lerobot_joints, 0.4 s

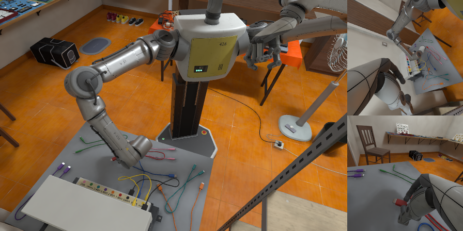R joints 76 72 -122 101 -97 79 38, 372 -512 42, 16 -40 -90, -95 -30 -3, 2, tips 18 38 122, 19 65 123, 7 47 76, -11 44 67. L joints 107 67 -50 135 108 -65 -4, 441 30 567, 51 1 -86, 13 99 8, 17, tips 16 -27 122, 17 -74 123, 7 -47 80, -11 -44 71. Torso joints 772. Base. Camera 879 -369 923, -63 17 -76, 21 98 4
{"right_j1.pos": 75.8, "right_j2.pos": 72.1, "right_j3.pos": -121.9, "right_j4.pos": 101.0, "right_j5.pos": -97.3, "right_j6.pos": 78.9, "right_j7.pos": 37.8, "right_grip.pos": 2, "right_thumb_x.pos": 17.6, "right_thumb_y.pos": 38.0, "right_thumb_z.pos": 121.8, "right_index_x.pos": 18.6, "right_index_y.pos": 64.8, "right_index_z.pos": 122.8, "right_middle_x.pos": 6.9, "right_middle_y.pos": 47.4, "right_middle_z.pos": 75.9, "right_ring_x.pos": -10.8, "right_ring_y.pos": 43.7, "right_ring_z.pos": 67.2, "left_j1.pos": 107.4, "left_j2.pos": 66.6, "left_j3.pos": -50.3, "left_j4.pos": 135.0, "left_j5.pos": 107.8, "left_j6.pos": -65.3, "left_j7.pos": -3.8, "left_grip.pos": 16, "left_thumb_x.pos": 15.9, "left_thumb_y.pos": -27.4, "left_thumb_z.pos": 121.9, "left_index_x.pos": 17.4, "left_index_y.pos": -73.8, "left_index_z.pos": 123.3, "left_middle_x.pos": 7.1, "left_middle_y.pos": -46.8, "left_middle_z.pos": 80.1, "left_ring_x.pos": -10.5, "left_ring_y.pos": -43.5, "left_ring_z.pos": 71.1, "t1.pos": 772.4, "forward.pos": 0.0, "left.pos": 0.0, "turn_left.pos": 0.0}

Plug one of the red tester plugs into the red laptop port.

{"right_j1.pos": 84.5, "right_j2.pos": 68.4, "right_j3.pos": -121.8, "right_j4.pos": 102.5, "right_j5.pos": -105.4, "right_j6.pos": 80.9, "right_j7.pos": 21.7, "right_grip.pos": 1, "right_thumb_x.pos": 18.6, "right_thumb_y.pos": 53.0, "right_thumb_z.pos": 115.9, "right_index_x.pos": 21.6, "right_index_y.pos": 49.8, "right_index_z.pos": 115.7, "right_middle_x.pos": 6.9, "right_middle_y.pos": 47.5, "right_middle_z.pos": 70.8, "right_ring_x.pos": -10.8, "right_ring_y.pos": 44.7, "right_ring_z.pos": 63.1, "left_j1.pos": 107.2, "left_j2.pos": 66.6, "left_j3.pos": -50.4, "left_j4.pos": 135.1, "left_j5.pos": 107.6, "left_j6.pos": -65.2, "left_j7.pos": -3.8, "left_grip.pos": 16, "left_thumb_x.pos": 15.3, "left_thumb_y.pos": -27.1, "left_thumb_z.pos": 121.9, "left_index_x.pos": 17.4, "left_index_y.pos": -74.2, "left_index_z.pos": 123.4, "left_middle_x.pos": 7.1, "left_middle_y.pos": -47.3, "left_middle_z.pos": 79.8, "left_ring_x.pos": -10.6, "left_ring_y.pos": -43.7, "left_ring_z.pos": 71.2, "t1.pos": 773.8, "forward.pos": -0.1, "left.pos": 0.0, "turn_left.pos": 0.0}
